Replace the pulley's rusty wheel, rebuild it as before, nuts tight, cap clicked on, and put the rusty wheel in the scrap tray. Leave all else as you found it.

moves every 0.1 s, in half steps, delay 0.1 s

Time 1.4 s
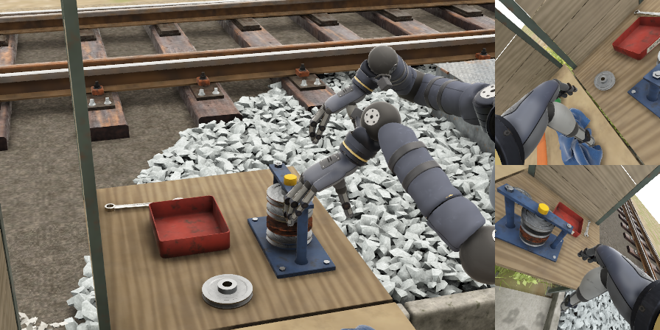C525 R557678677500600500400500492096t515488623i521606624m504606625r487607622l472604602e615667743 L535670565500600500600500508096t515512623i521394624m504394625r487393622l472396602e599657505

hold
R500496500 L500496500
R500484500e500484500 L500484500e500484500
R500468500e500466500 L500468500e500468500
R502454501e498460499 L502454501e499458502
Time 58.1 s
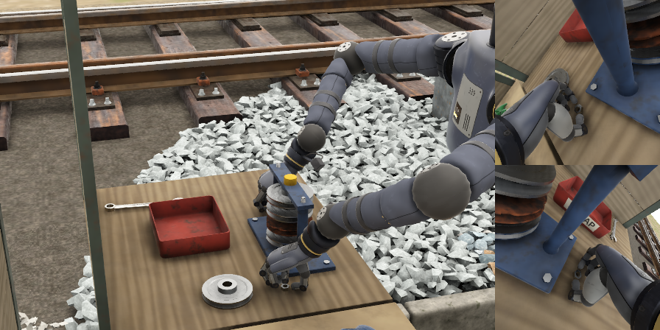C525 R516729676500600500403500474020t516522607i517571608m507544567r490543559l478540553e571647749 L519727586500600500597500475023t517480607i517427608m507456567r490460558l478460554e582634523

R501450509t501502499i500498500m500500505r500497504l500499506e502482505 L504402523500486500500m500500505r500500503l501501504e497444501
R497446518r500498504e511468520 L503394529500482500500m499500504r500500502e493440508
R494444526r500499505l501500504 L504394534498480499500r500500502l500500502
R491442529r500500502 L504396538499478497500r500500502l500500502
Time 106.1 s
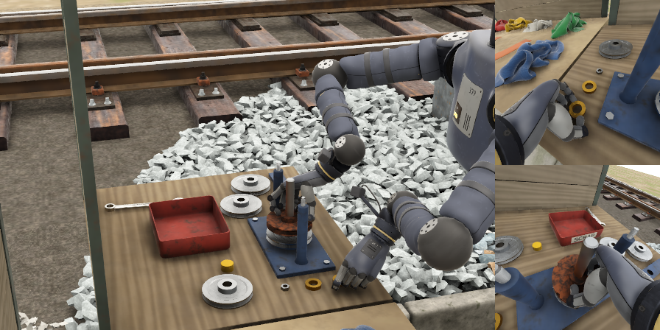C525 R524713632478590462413500550030t516516607i516579608m506543574r490540566l479539559e554651715 L551731593462590522550500587019t518477607i517431608m506454562r490457556l478458551e587667529

hold
Rt501505500i501495500 Lt500497499i501504499e504506500
Lt500500499i500501500
Ri500495500 Lt500502500i500499500
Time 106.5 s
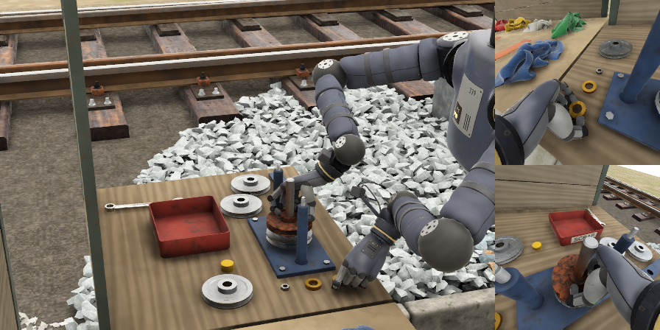C525 R524713632478590462413500550025t517519607i517575608m506543574r490540566l479539559e554651716 L551731593462590522550500587020t518477607i517431608m506454562r490457556l478458551e588668529

Rt500503500i500495500 Lt500503500i500497500e504504500
Ri499500500 Lt499504500i499496500e509510499
Rt500504498i501494498 L498498499t499508502i499491500m500501503r500501502l500501501
Rt501518494i503482492m500500498r500500498l500500498 Lt499505500i499490499m500502507r500504504l501503503
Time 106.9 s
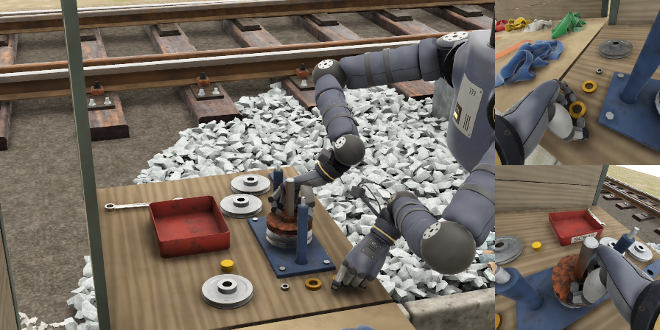C525 R524713632478590462413500550022t517521607i516573608m506543574r490540566l479539559e554651715 L551730593462590522550500587027t517483607i516426608m506455563r490457556l478459551e589669528

Rt503529488i506472484m500500497r500500497 Lt499502500i499493499m500502507r500501505l501502505e506506500
Rt503532486i506470482m500500497l501500497 Li500499499m500501507r500501503
Rt503533484i507469480m500500497r500500497 Lm500500505r500499504l500500502
R500498500t503533483i507468480m500500497r500500497l501501498 L500500500i500502500m500500504r500499503l500499503
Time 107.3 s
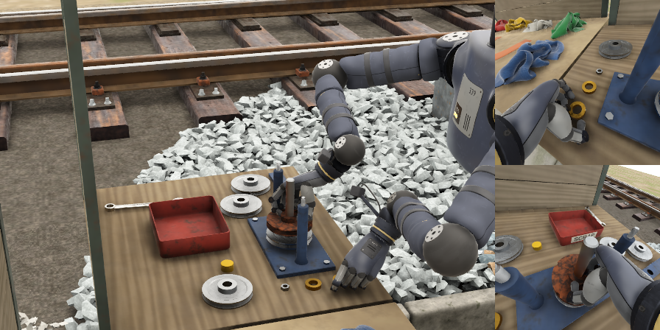C525 R524713632479590462413500550021t517522607i517573607m506544570r490540563l479540557e554651715 L551730593462590522550500587031t516485607i516420607m506457571r490459561l479461555e590669528

R500494500m500500497l500500498 Lr500499503l500500503
R498486499t503531484i506468481m500500497r500500497l500500498 Lr500500502
R497478501t502526487i506471484m500500497l500500498 L500496500
R499464502t503528486i506470483m500500497r500501497l500501498e495476502 L494474500r500501501l500500501
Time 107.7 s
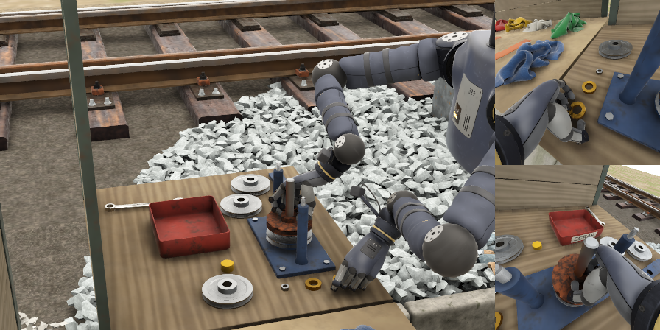C525 R524712632479590462413501550020t517523608i517574608m506544567r490540560l479540554e554651716 L551730593462590522550500587030t516485607i516422607m506457574r490458564l478461558e590669528

R499454502t504531483i507468480m500500497l500501498 L480452496
R499446502t504532481i508467479m500501498r500501498l500501498 L445456491r500501501
R501448503r500501498 L412474484r500501501l501500501e482464497
R499452502m500501499l500501499 L393486481e477464504
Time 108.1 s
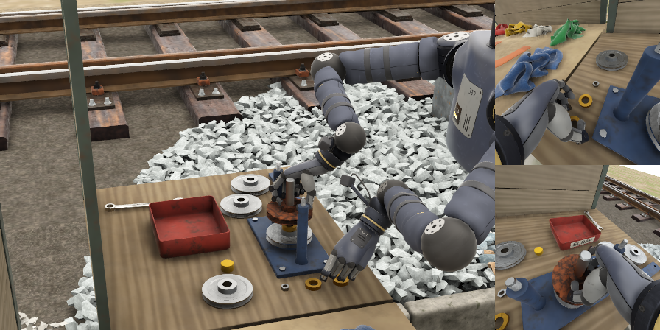C525 R524704632479590462413500550021t517523608i516573608m506544563r490541557l478541552e553647716 L542723592462590522550500587030t516485607i516422607m506457574r490459565l478461559e589665527

R499456502r499501499 L389488481e477472508
R499454502 L391488482e475478514
R499454502 L392488480e474480517
R499454502 L390488479e474486522
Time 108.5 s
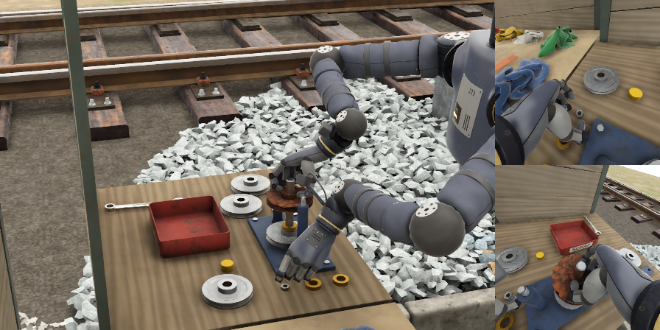C525 R524696632479590462413500550021t517523608i516573608m506545563r490542556l478542551e552642717 L517720587462590522550500587030t516485607i516422607m506457574r490460566l479461560e583659528

R499454502 L392490480e472488527
R499454502 L397492482e469490533
R499452502 L409492485e471492534
R499452502 L444494490
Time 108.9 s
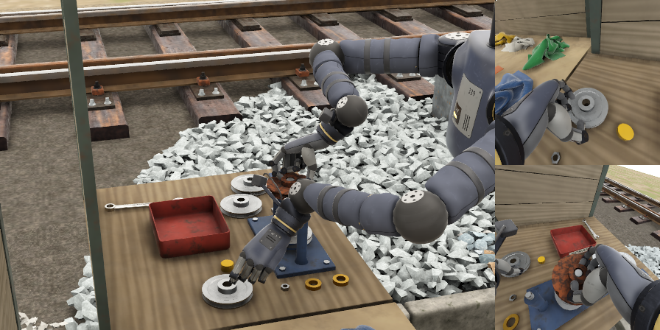C525 R524688632479590462413500550021t518523608i516573608m506545563r490542556l478542551e552638717 L494718583463590522550499587030t516485607i516422607m506457574r490460566l479461560e577656534

R499456502 L476496495
R501466503
R501478503 L502500501
R501488503 L502500501
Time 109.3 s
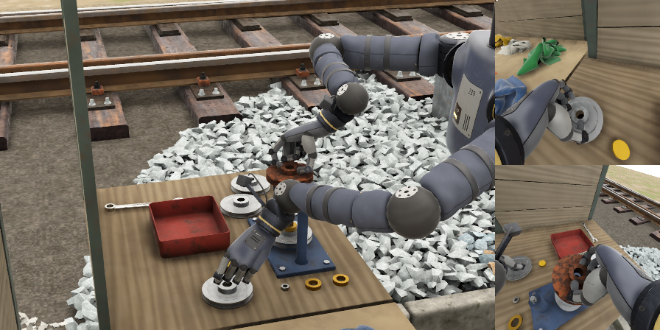C525 R524681632479590462413500550021t518524608i516574608m506545563r490542556l478542551e552634718 L488718581462590522550500587030t516485607i516422607m506457574r490460566l479461560e574655537

hold
hold
R503494499
hold
hold
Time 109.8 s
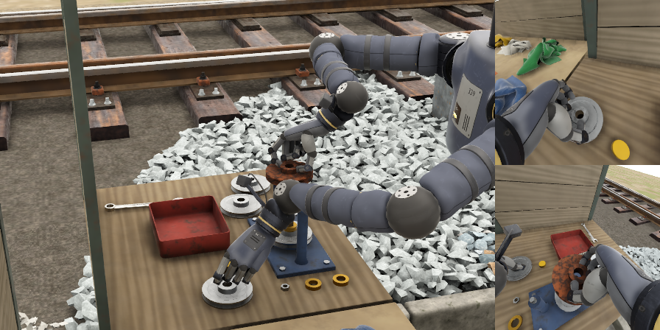C525 R524680632479590462413500550021t518524608i516574608m506545563r490542556l478542551e552634718 L488718582462590522550500587030t516485607i516422607m506457574r490460566l479461560e574655537

R504494501
L504498501
hold
R504492500
Re499490502 L503498499
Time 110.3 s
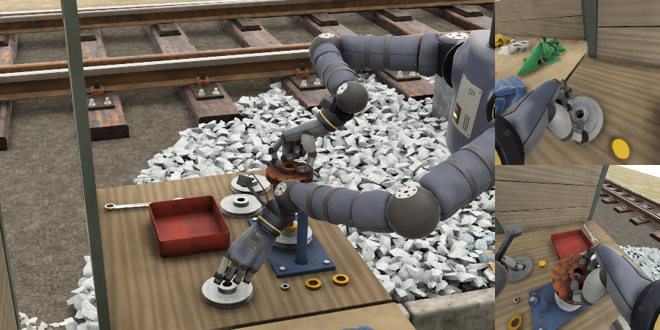C525 R524681632479590462413500550021t518524608i516574608m506545563r490542556l478542551e552634718 L488718582462590522550500587030t516485607i516422607m506457574r490460566l479461560e574655537

hold
R491492516 L502508501
R472486543 L502526501
R453480568 L501536503
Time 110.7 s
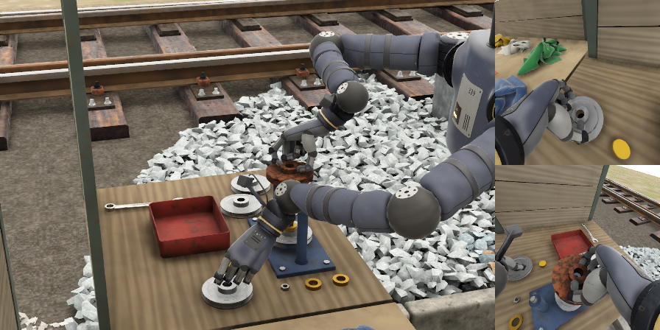C525 R523680633479590462413500550021t518524608i516574608m506545563r490542556l478542551e552633719 L489718581462590522550500587030t516485607i516422607m506457574r490460566l479461560e575656537

R444478581e532482575 L501536503
R440478586e536484572 L502528501
R440478586e538490567 L502514501
R443492583t502532480i507466479r500501500e537498558 L502506501
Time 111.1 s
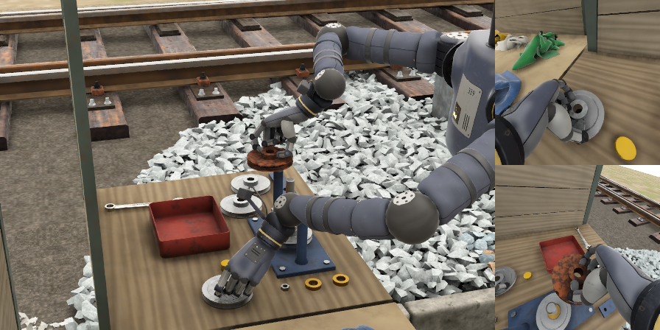C525 R511677649479590462413501550021t518524608i516574608m506545563r490542556l478542551e559631734 L488726582462590522550500587030t516485607i516422607m506457574r490460566l479461560e575659539

R445518579e536508551
R446540575e528516537 Lm500500501
R448552572e526520532
R451558569e521522523
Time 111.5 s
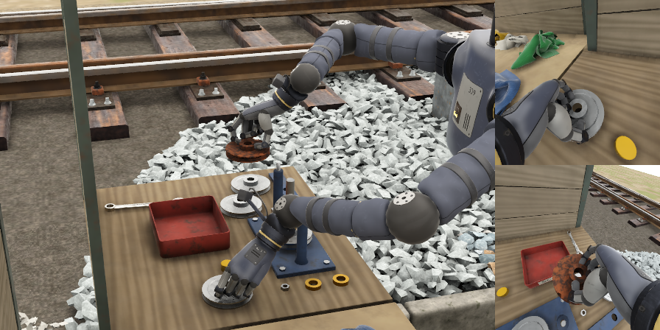C525 R498681667479590462413501550020t515524608i518574608m506545563r490543556l478542551e566633745 L488726582462590522550500587030t516484607i516422607m506457574r490460566l479461560e575660540

R452558567e516522515 Lm500499501
R453558568e513522512
R453558568e510520508
R452558567e506526502 Lt499501500
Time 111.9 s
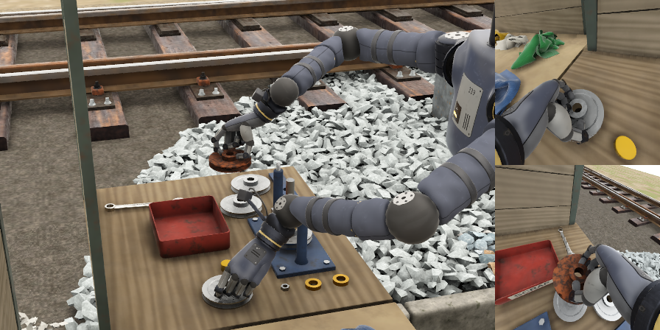C525 R487696682479590462413501550020t515525607i518575608m506545563r490543556l478542551e570638749 L488726582462590522550500587030t516484607i516422607m506456574r490460566l479461560e575660540

R450558564e500524496
R453558563e497520492
R456558562e491522485
R462556552e487526480 Lm500500502
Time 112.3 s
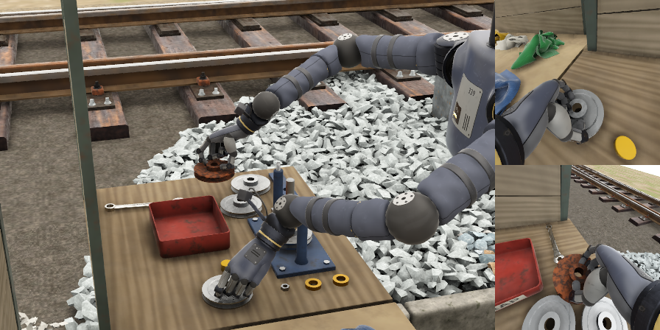C525 R474712698479590462413501550020t514525607i518575608m506545563r490543556l478542551e569644747 L488726582462590522550500587030t516484607i516422607m506456574r490460566l479461560e575660540

R475554531e486528477
R488546514t506530481e489526480
R497534501e493522486
R501520496e495512491
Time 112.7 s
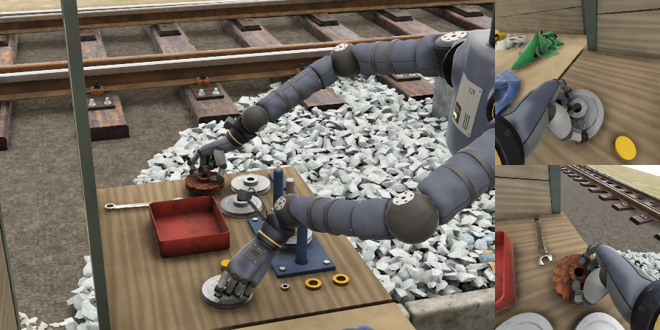C525 R469724705479590462413500550020t515525607i518575608m506545563r490543556l478542551e568650744 L488726582462590522550500587030t516484607i516422607m506457574r490460566l479461560e575660540

R501506496e497504497
Re498500499
R503498499
hold
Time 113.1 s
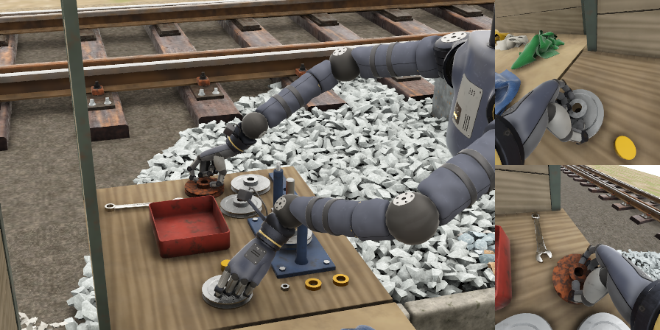C525 R469726705478590462413500550020t516525607i518575608m506545563r490543556l478542551e567651743 L488726582462590522550500587030t516485607i516422607m506457575r490460566l479461560e575660540

Lm500500501
hold
R501502498t503517492i502479492 Lt501495499i501505500m501500500
Rt499500500i500499500 Lm500500499
Rt500499500i500502500 Li501505500m500500499
R503500499t499498500i500504500 Lt500496500i500505500m499500500
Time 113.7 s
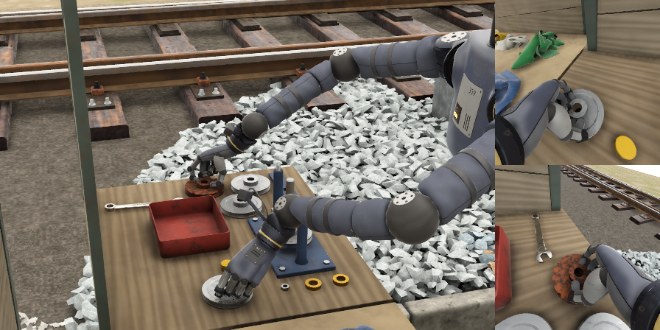C525 R469726705478590462413500550021t516524607i517574608m506545563r490543556l478542551e567651743 L488726582462590522550500587025t516481606i517425607m507456574r490460566l479461560e575660540

R502490501t500497500i500504501 Lt500497500i499500500m500500501
R502474501t499493500i499505503m500499503r500499502l500499501 Lt500496499i500506498l500500499
R514464503i499502502m500499507r500497503l500500503 Lt501483494i503518492m500500498r500500497l500500497
R538464507t500495500i499499498m500498507r500498506l500499504 Lt503471488i506528484m500500497
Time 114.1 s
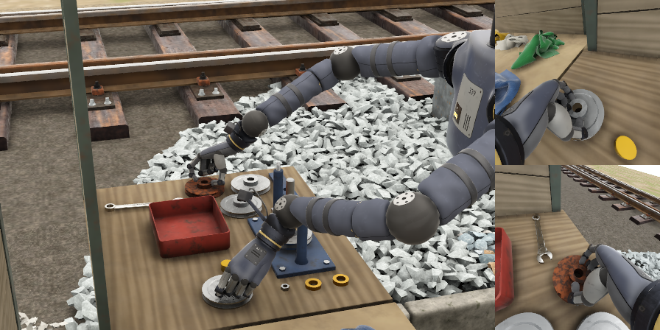C525 R470723705478590462413500550029t515518607i517581610m506544564r490542557l478541552e569649745 L488727582462590522550500587022t516479606i517427607m506456573r490460566l479461559e575660540

R559474509t501498500m500500506r500499504l501497504e539480548 Lt504468486i506530482m500500497r500500497l501500497
R573486512m500500505l501498505e548482552 Lt504467485i507531481m500500497r500500497l501499498
R577496512r500500502e552490549 L501496498t504467483i507532480m500500497r500500497l501499498
R580500511r500500502e553494545 L501488498m500500497r500500497l500500498
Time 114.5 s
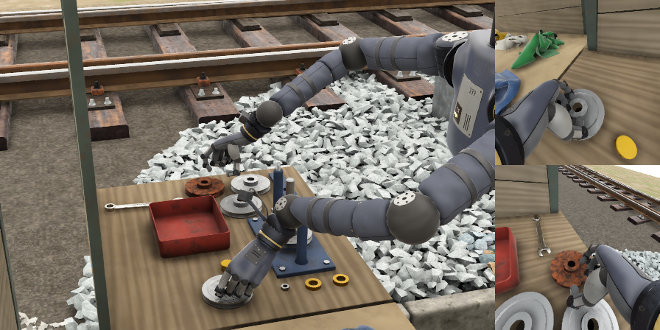C525 R481718707478590462413500550031t516515607i516579608m506543572r490540562l478539556e576646754 L489727582462590522550500587021t517478607i517427607m506456570r490460562l479460556e575660540

R574498510m500500501r500500502l500500502e553492541 L498474499t503469484i506531481m500500497r500500497l500500498
R567496510r500500502e549490535 L498454499m500500497l500500498
R553498508r500500502 L499446502t504467482i507533479m500500497r500499497l500499498
R531498504r500500502 L502456501m500500497l500499498
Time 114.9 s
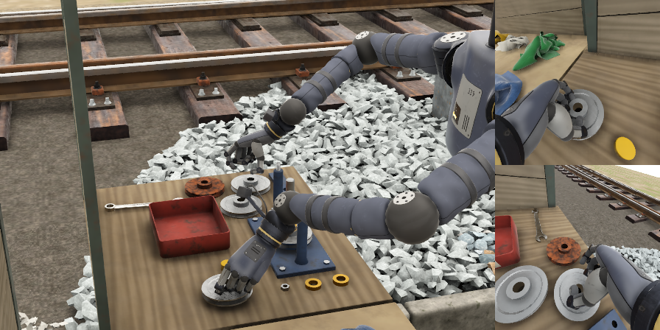C525 R497718709478590462413500550031t516515607i516579608m506543574r490540564l478539559e587644763 L488723582463590522550499587020t516477608i517427608m506456566r490460559l479460553e575658538

Rl501500500 L503476499m500499498
R502500501 Lt505468481r499499499l500499499
hold
L502492501
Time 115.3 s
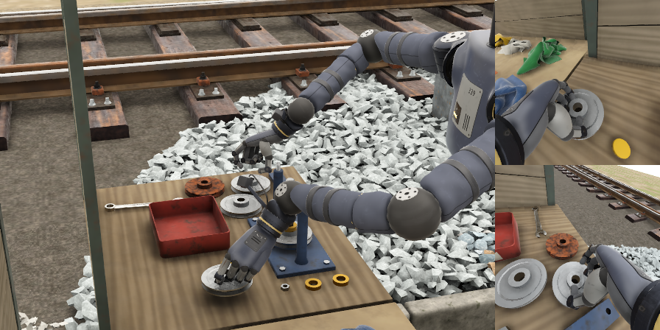C525 R500718710478590462413500550031t516515607i516579608m506543574r490540566l479539560e589644764 L489718581462590522550500587021t516477608i517427608m506456563r490459557l478459551e575656537

Lr500498499
hold
hold
hold
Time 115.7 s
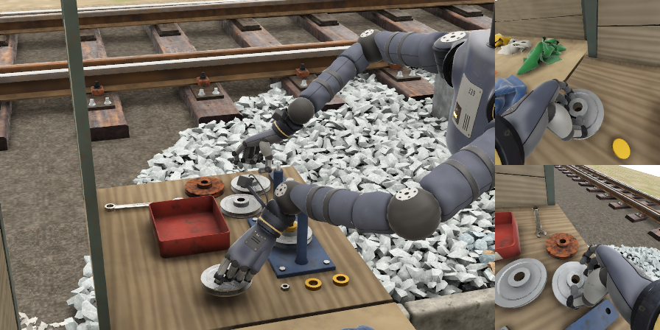C525 R501718710479590462413500550031t516515607i516579608m506543574r490540566l479539560e589644764 L488718582462590522550500587020t516476608i517426608m506455563r490457556l478458551e575656537

R501498503
hold
hold
hold
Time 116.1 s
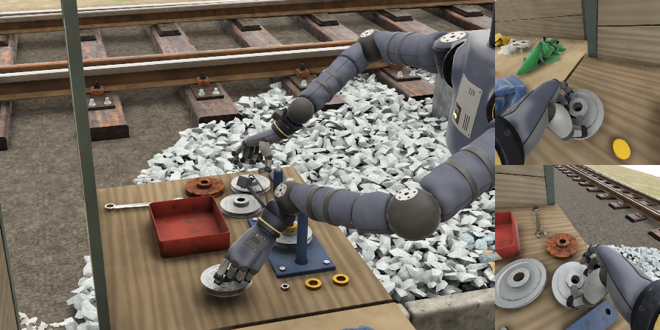C525 R500718710479590462413500550031t516515607i516579608m506543574r490540566l479539560e589644764 L488718582462590522550500587020t517476608i517426608m506455563r490457556l478458551e575656537

R503518499 L516468519
R503536499 L529444540e491478501
R502540501 L539426554e487474506
R502532501 L545420559e485474509
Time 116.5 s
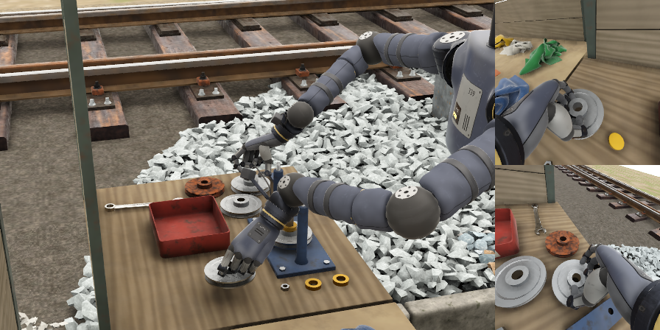C525 R500722710479590462413500550031t516515607i516579608m506543574r490540566l479539560e589646763 L491713585462590522550500587020t517476608i517426608m506455563r490457556l478458551e574654537

R504520501 L546416562e481470516
R503510499 L546418562e478470522
L547418564e479474526
L547422564e476474533
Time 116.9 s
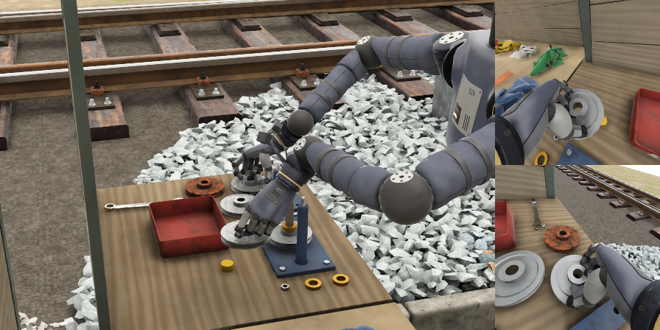C525 R500727710478590462413500550031t516515607i516579608m506543574r490540566l479539560e588648762 L500697598462590522550500587020t517476608i517426608m506455563r490457556l478458551e570648540

L551432570e473474541
L556442576e472482553
Rm500501501 L558454581e473490562
L559468584e473496571
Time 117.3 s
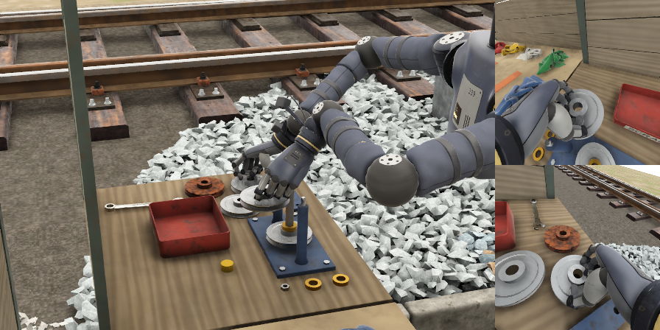C525 R500727710479590462413500550030t516516607i516579608m506543574r490540566l479539560e588648762 L511683614462590522550500587020t517476608i517426608m506455563r490457556l478458551e565644549

L559482580e477500573
L553490571e481488563
Rm500500501 L533494546e487480542
L516494519e494488519
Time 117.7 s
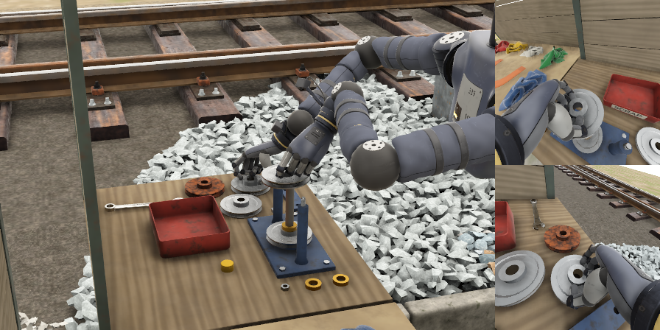C525 R500727710478590462413500550031t516516607i516579608m506544574r490540566l479539560e588648762 L523680631462590522550500587020t517476608i517426608m506455563r490457556l478458551e560643564

Le499494504
hold
L500494500
hold
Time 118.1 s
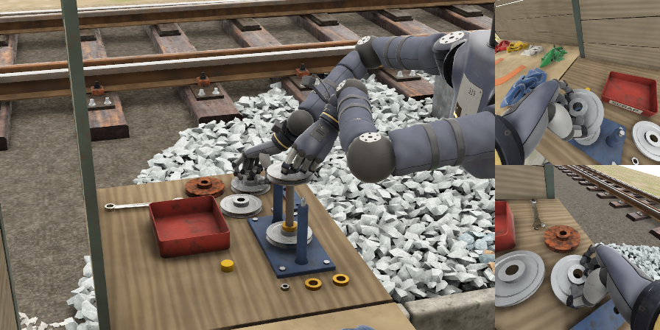C525 R500727710478590462413500550031t516516607i516579608m506544574r490540566l479539560e588648762 L525680633462590522550500587020t517476608i517426608m506455563r490457556l478458551e559642566

Rt500503499i500496500
Rt500504499i500495500 L503500499
Rt500505500i500495500 L503508499
R502502501t501505500i501495500 L502512501
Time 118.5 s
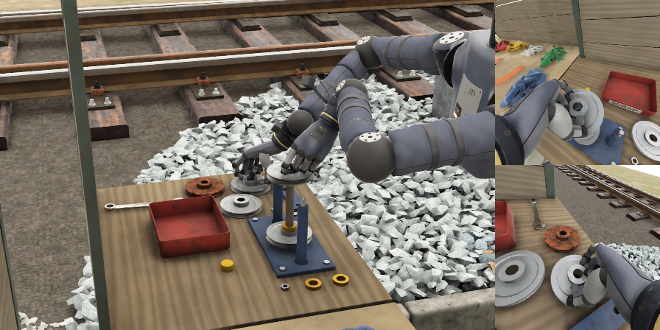C525 R500727710478590462413500550027t516518606i516576608m506544574r490540566l479539560e588648762 L525680634462590522550500587020t517476608i517426608m506455563r490457556l478458551e559642566

Rt500499500i501495500 L500510500
Ri501495500 L503506499
Rt500506499i501494498m500500499r500500499l500500499 L503502499
Rt502521494i503483491m500500498r500500497l500500498
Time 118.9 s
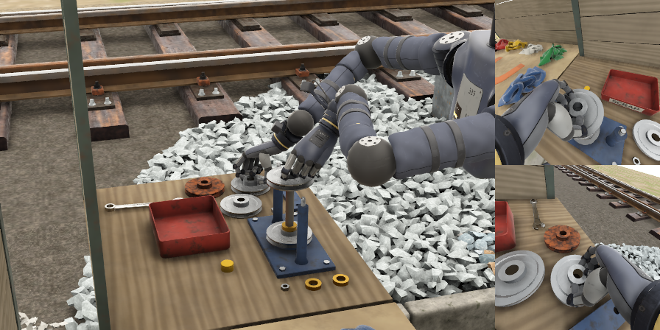C525 R500727710478590462413500550024t516518607i517571608m506543574r490540566l479539560e588648762 L525684634462590522550500587020t517476608i517426608m506455563r490457556l478458551e559644566

Rt504532487i506474483m500500497l500500497
Rt504535484i506471480m500500497r500500497l501500497
R502500501t504535483i507469479m500500497r500500497
R502492501t504535482m500500497r500500497l501501498
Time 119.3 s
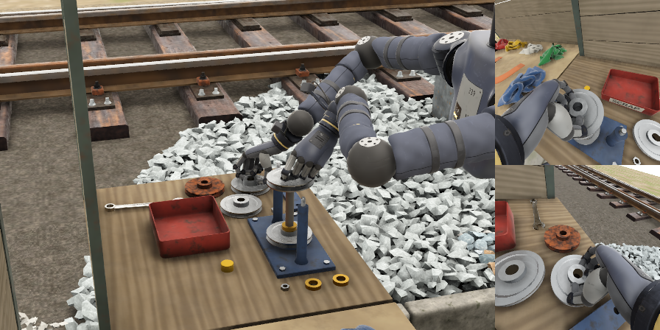C525 R500727710479590462413500550022t517521607i517571608m506544571r490540563l479539557e588648762 L525684634462590522550500587020t517476608i517426608m506455563r490457556l478458551e559644566

R500480500m500500497r500500497l500500498
R500460500t503531484i506469481m500500497l500500498
R501440498t504533481i507467478m500500497r500501497l500500498
R502430501m500500497l500501498
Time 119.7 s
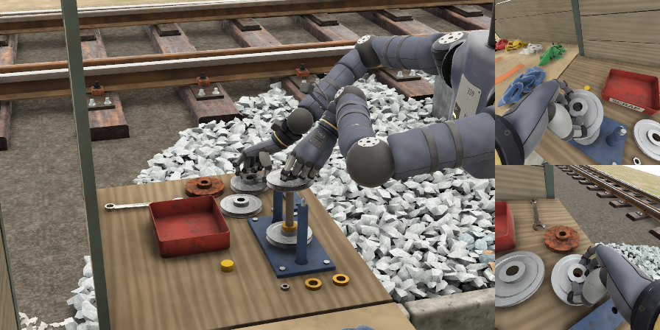C525 R500723710479590462413501550021t516522608i517572608m506544567r490540559l479539554e589646764 L524684634462590522550500587020t516476607i517426608m506455563r490457556l478458551e559644566

R503436499m500500497r500501498l500501498
R502454501m500501498r500501498
R503474499e501486503
Rm500501499r500501499l500501499e496490499
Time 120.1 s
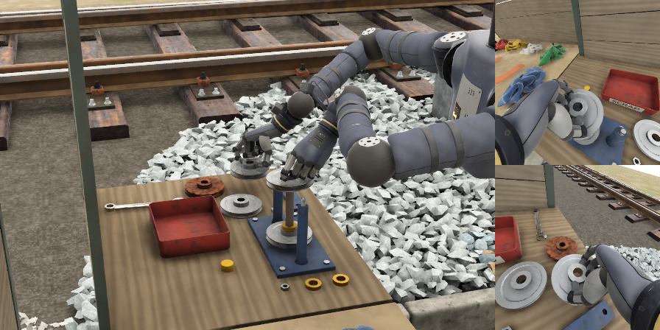C525 R500713710479590462413500550021t517523608i517573608m506544563r490541557l478541552e591643765 L524684634462590522550500587020t516476607i517426608m506455563r490457556l478458551e559644566

hold
hold
Rr499501499
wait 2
R504490500
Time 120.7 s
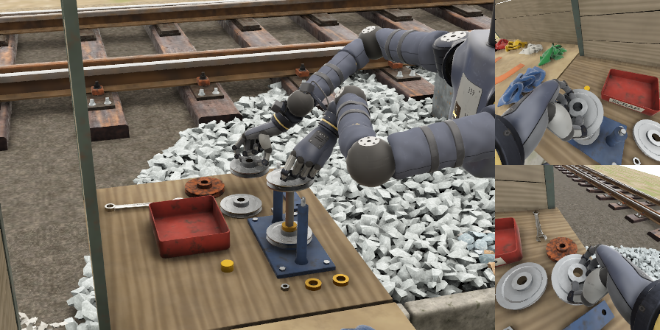C525 R500712710479590462413500550021t517523608i517573608m506545562r490543556l478542551e590641765 L524684634462590522550500587020t516476607i517426608m506455563r490457556l478458551e560644566

hold
R503490499
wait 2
R504492500
R509484495 L504502500
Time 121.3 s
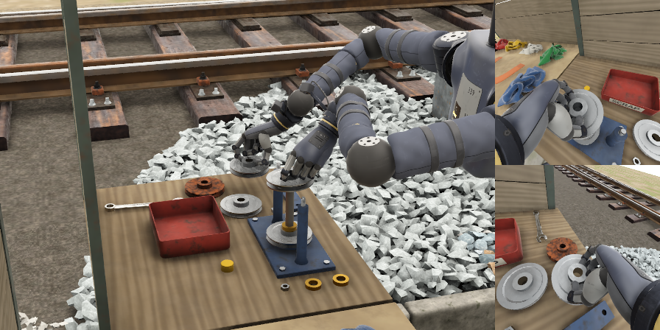C525 R500712710479590462413500550021t517523608i517573608m506545562r490543556l478542551e590641765 L524684634462590522550500587020t516476607i517426608m506455563r490457556l478458551e560644566

R513470484 L504518500
R518454471 L504530500
R521446463 L503536499e503516499
R523442460 L503536499e502514505
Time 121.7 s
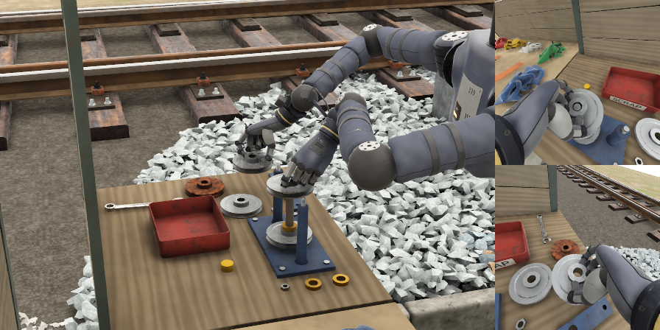C525 R503706705478590462413500550021t517523608i517573608m506545562r490543556l478542551e591640765 L525689634462590522550500587020t516475607i517425608m506455563r490457556l478458551e560646566

R523438460 L503532499e503516503
R523438458 L503532499e504518506
R523440458 L503534499e504516501
R523438458 L503534499e504514501
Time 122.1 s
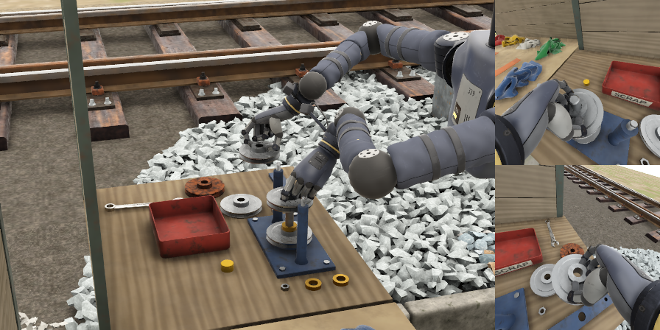C525 R508694696478590462413500550021t517523608i517573608m506545562r490543556l478542551e589638765 L525698633462590522550500587020t516475607i517425608m506455563r490457556l478458551e561650566

R525440458 L503534499e505518504
R522442461 L503532499e505518504
R520448467 L503532499e504516506
R515460474 L503530499e504514506
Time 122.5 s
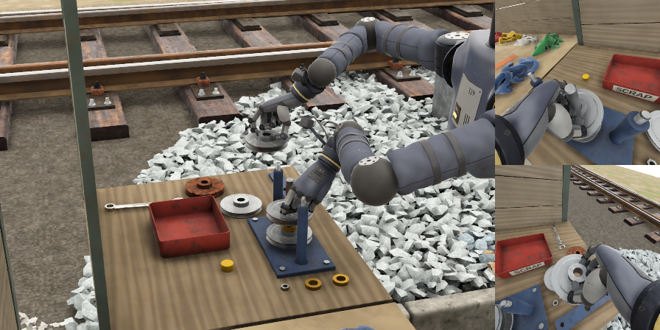C525 R512683687478590462413500550021t517523608i517573608m506545562r490543556l478542551e586635763 L525706633462590522550500587020t516475607i517425608m506455563r490457556l478458551e562654566

R510476487 L503522499e503512503
R506486496 L503512499e501506503
L502504501
hold
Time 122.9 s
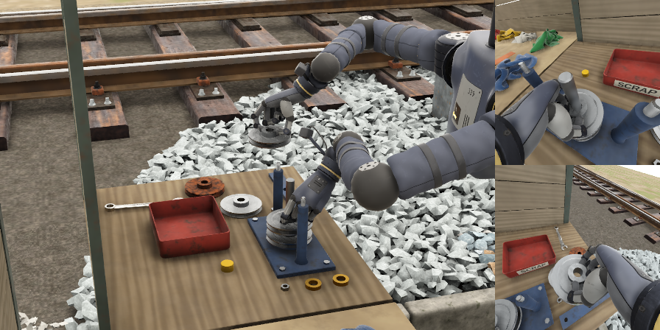C525 R514679685479590462413500550021t517523608i517573608m506545562r490543556l478542551e584633762 L525712634462590522550500587020t516475607i517425608m506455563r490457556l478458551e563657567

hold
R502494501
R502494501 L503494499
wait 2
L502500501t504476487i505528486
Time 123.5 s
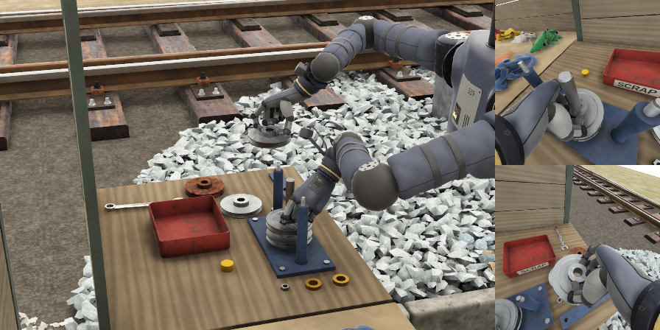C525 R513679685479590462413500550021t517523608i517573608m506545562r490543556l478542551e584633762 L525712634462590522550500587020t516475607i517425608m506455563r490457556l478458551e563657567

Lt501491497i501511497
L503498499t500501500i501499500
L502492501t499502500i500497500
L502470501t499503500i500496500
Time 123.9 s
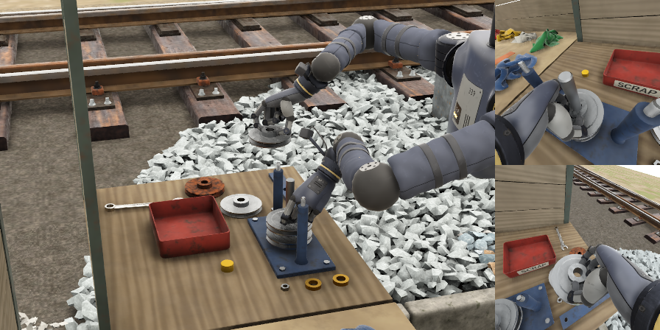C525 R514679685479590462413500550021t517523608i517573608m506545562r490543556l478542551e584633762 L524712633462590522550500587021t516477607i516426608m506455563r490457556l478458551e563657567

L504444500t499504500i500496502
L503426497t499506500i499497501m500501505r500502504l501502502e490462498
L503416499t500505500i500500499m500500506r500501504l500501503e488454497
L503412499m500500506r500502507l501502506e489454500
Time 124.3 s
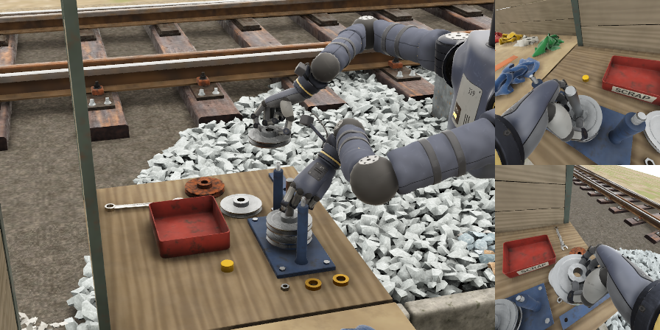C525 R514679685479590462413500550021t517523608i517573608m506545562r490543556l478542551e584633762 L524701634462590522550500587028t515481607i516421609m506456564r490458556l478459552e561652566

L508414497i500501499m500500506e492460499
L530430489m500501505r500500504l500500503e494452489
L559454476r500500502l500500502e496440483
L575492459r500500502l500500502e501448470
